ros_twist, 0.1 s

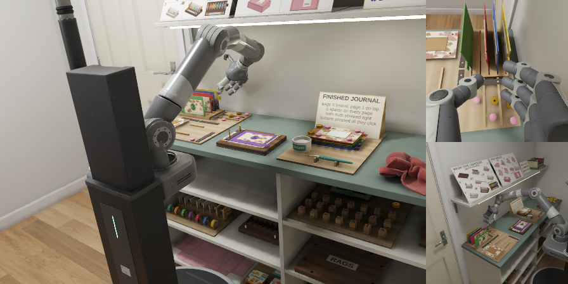R 750 205 978, 11 71 -70, 99 -13 3, 32, tips 0 -37 176, 30 19 178, 0 19 178, -30 19 178. Base. Camera -722 -909 1435, 71 60 -37, 61 -79 -11

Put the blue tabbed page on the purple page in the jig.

twist: {linear: {x: 0.028, y: 0.094, z: -0.020}, angular: {x: 0.11, y: -0.19, z: 0.16}}
gripper: {position: 0.017}
thumb: {thumb_x: 0.000, thumb_y: 0.034, thumb_z: 0.000}
index: {index_x: 0.000, index_y: -0.018, index_z: 0.000}
middle: {middle_x: 0.000, middle_y: -0.027, middle_z: 0.002}
ring: {ring_x: 0.000, ring_y: -0.030, ring_z: 0.002}
cmd_vel: {linear: {x: 0.000, y: 0.000}, angular: {z: 0.00}}
